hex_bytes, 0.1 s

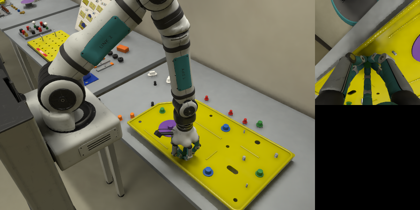R 57 860 730, 0 100 0, 79 0 61, 15, tips 0 -15 145, 15 -5 145, 9 13 145, -9 13 145, -15 -5 146. Base. Camera 885, -4 64 77, 100 6 0

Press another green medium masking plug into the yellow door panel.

8007FE832800800800FFC8008008007FA7F18008008008008008008008118027F6800800800
